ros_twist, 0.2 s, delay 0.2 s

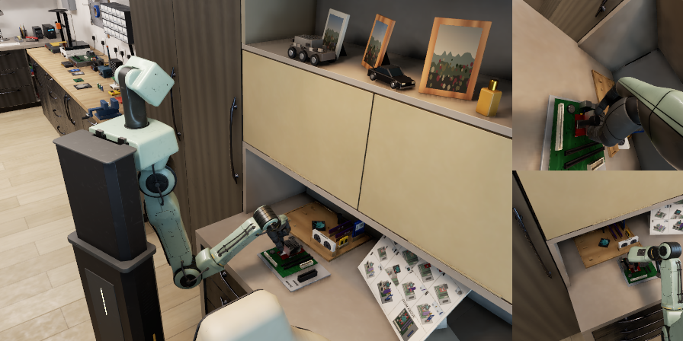R 486 -220 90, 22 -25 -94, 87 49 8, 16, tips 19 32 148, 21 81 150, 8 53 88, -13 48 79. Base. Camera -702 -895 1148, 73 49 -47, 56 -83 1

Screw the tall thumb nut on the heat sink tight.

twist: {linear: {x: 0.006, y: -0.002, z: 0.002}, angular: {x: 0.36, y: 0.24, z: -0.54}}
gripper: {position: 0.016}
thumb: {thumb_x: 0.000, thumb_y: 0.000, thumb_z: 0.000}
index: {index_x: 0.000, index_y: 0.000, index_z: 0.000}
middle: {middle_x: 0.000, middle_y: 0.000, middle_z: 0.000}
ring: {ring_x: 0.000, ring_y: 0.000, ring_z: 0.000}
cmd_vel: {linear: {x: 0.000, y: 0.000}, angular: {z: 0.00}}
